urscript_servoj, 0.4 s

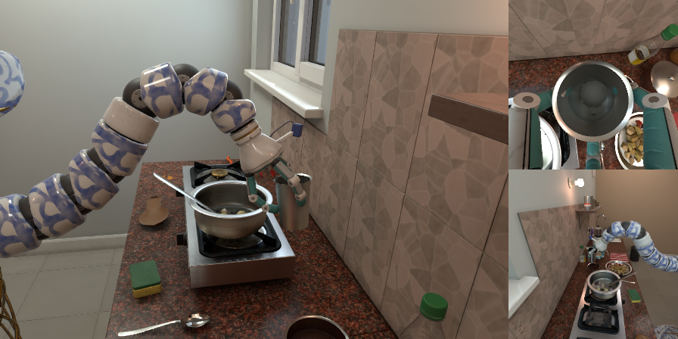R joints -51 29 -2 15 -20 -39 124, 723 467 1071, 52 22 -83, 18 -97 -15, 62, tips 0 -43 146, 36 21 146, -28 16 145. Torso joints 364. Camera 1021 -138 1403, -50 78 -37, 84 55 3
servoj([-0.8973, 0.5115, -0.0379, 0.2599, -0.3481, -0.6762, 2.1620])
rq_move(144)
set_thumb([0.000, -0.043, 0.146])
set_index([0.036, 0.021, 0.146])
set_middle([-0.028, 0.016, 0.145])
set_torso([0.364])

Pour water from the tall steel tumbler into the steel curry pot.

servoj([-1.1423, 0.4730, -0.0635, 0.2825, -0.9027, -0.6493, 2.0998])
rq_move(170)
set_thumb([0.000, -0.027, 0.143])
set_index([0.022, 0.002, 0.140])
set_middle([-0.025, 0.012, 0.144])
